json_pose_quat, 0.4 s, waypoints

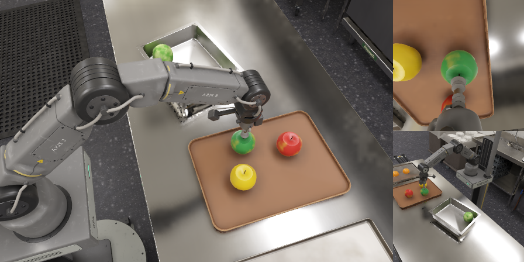R 656 53 986, 0 0 -100, 0 100 0, 40. Camera 423 -390 1758, 11 54 -84, 96 -27 -4
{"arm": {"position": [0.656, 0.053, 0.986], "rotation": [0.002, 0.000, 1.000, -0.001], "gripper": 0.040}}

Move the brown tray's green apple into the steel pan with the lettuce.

{"arm": {"position": [0.655, 0.054, 0.969], "rotation": [0.001, 0.000, 1.000, -0.001], "gripper": 0.000}}
